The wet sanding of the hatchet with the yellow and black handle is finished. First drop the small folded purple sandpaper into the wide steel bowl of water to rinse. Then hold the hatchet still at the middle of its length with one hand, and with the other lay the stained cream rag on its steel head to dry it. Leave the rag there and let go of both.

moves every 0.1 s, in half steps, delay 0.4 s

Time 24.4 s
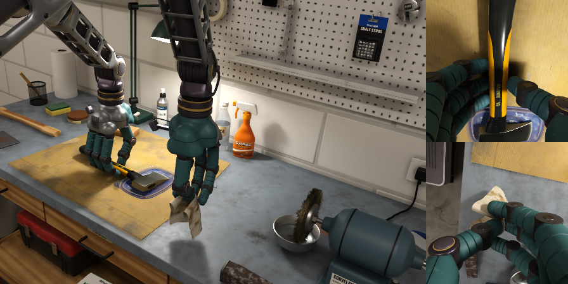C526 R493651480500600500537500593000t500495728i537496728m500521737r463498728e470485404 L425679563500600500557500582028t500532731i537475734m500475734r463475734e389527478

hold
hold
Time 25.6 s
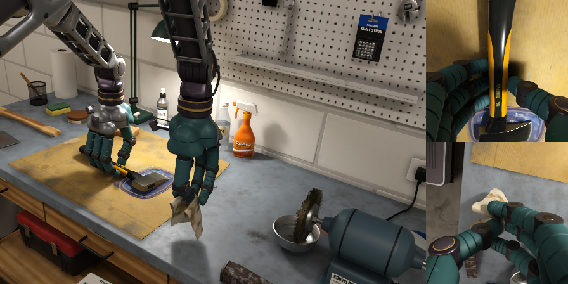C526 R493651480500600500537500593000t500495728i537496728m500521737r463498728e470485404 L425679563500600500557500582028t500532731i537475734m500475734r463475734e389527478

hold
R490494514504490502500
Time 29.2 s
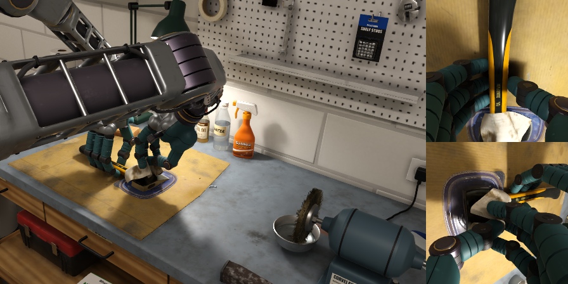C526 R459665545453582532432443547000t500497727i537496728m500522738r463498728e485550414 L424679563500600500557500582028t500532731i537475734m500475734r463475734e389526478

hold
Rm500472490
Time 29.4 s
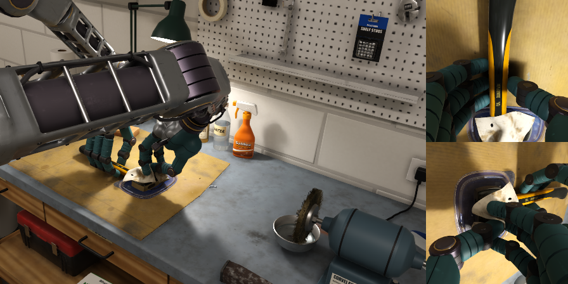C526 R463669543452582532432443546000t500497727i537496728m500522738r463497728e487552413 L424679563500600500557500582028t500532731i537475734m500475734r463475734e389526478

R498496498
hold
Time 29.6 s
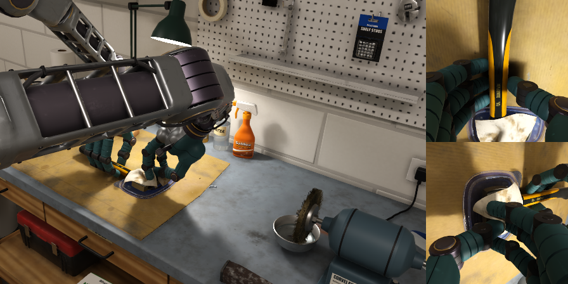C526 R465671541452582533433442546000t500497727i537495728m500522738r463497728e489554411 L424679563500600500557500582028t500532731i537475734m500475734r463475734e389526478

Rt500516491i500501500m500473489 L500494498
R500492496t500503496i500511503m500484492r500511503
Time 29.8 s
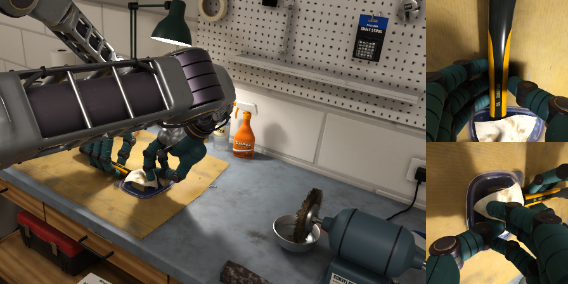C526 R465671541452582533433442546000t500497727i537495728m500522738r463497728e489554411 L424679563500600500557500582028t500532731i537475734m500475734r463475734e389526478

R500490496t500481502i500522504m500502495r500524505
R500490496t500470504i500531505m500513497r500533506
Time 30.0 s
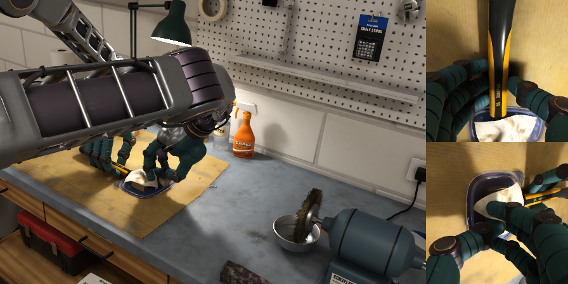C526 R465671541453582532432443546000t500497727i537495728m500521738r463497728e489554411 L424679563500600500557500582028t500532731i537475734m500475734r463475734e389526478

R500490496t500465505m500516498r500529504
R502490496t500476504i500522503r500519502
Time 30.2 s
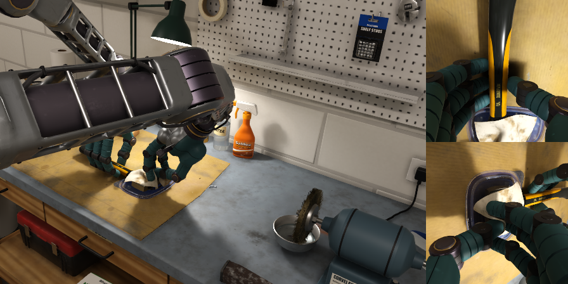C526 R465671541453582532432443546000t500497727i537495728m500521738r463497728e489554411 L424679563500600500557500582028t500532731i537475734m500475734r463475734e389526478

R504488494t500489501m500506500
R508484488
